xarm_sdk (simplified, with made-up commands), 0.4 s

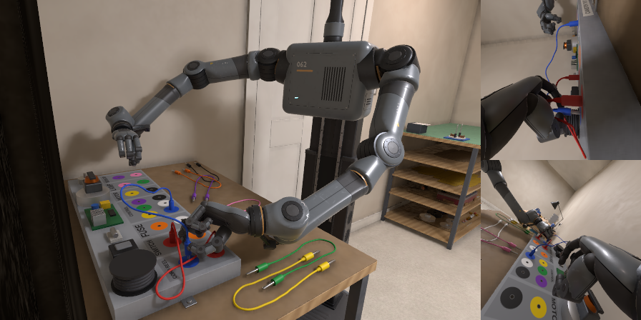R 594 -371 135, 22 46 -86, 40 76 51, 9, tips 17 28 108, 26 64 109, 6 44 75, -13 40 67. L 739 1 79, 87 -26 -42, 5 90 -43, 0, tips 15 -33 107, 25 -55 108, 6 -45 63, -14 -44 56. Base. Camera 1086 384 408, -78 -56 -28, -60 80 4
right.set_servo_cartesian([593.9, -371.4, 134.8, 149.6, -0.8, 152.9])
right.set_gripper_position(80)
right.move_thumb(17.4, 28.5, 108.0)
right.move_index(25.5, 64.2, 109.1)
right.move_middle(5.6, 43.9, 75.1)
right.move_ring(-13.1, 40.1, 67.2)
left.set_servo_cartesian([739.0, 1.1, 78.9, -134.2, 52.9, -144.2])
left.set_gripper_position(4)
left.move_thumb(14.9, -33.2, 107.3)
left.move_index(24.7, -55.4, 108.5)
left.move_middle(5.6, -44.9, 63.4)
left.move_ring(-13.6, -43.5, 56.5)
base.move(0.0, 0.0, 0.0)

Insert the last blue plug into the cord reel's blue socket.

right.set_servo_cartesian([594.7, -371.2, 134.4, 149.7, -0.9, 152.9])
right.move_thumb(17.4, 28.4, 107.3)
right.move_index(25.4, 64.0, 109.0)
right.move_middle(5.6, 43.9, 75.2)
right.move_ring(-12.9, 39.9, 66.9)
left.set_servo_cartesian([739.3, 1.9, 62.3, -143.7, 45.7, -150.7])
left.set_gripper_position(5)
left.move_thumb(20.1, -50.4, 98.9)
left.move_index(23.7, -40.2, 98.9)
left.move_middle(5.6, -44.9, 63.5)
left.move_ring(-13.5, -43.1, 55.9)
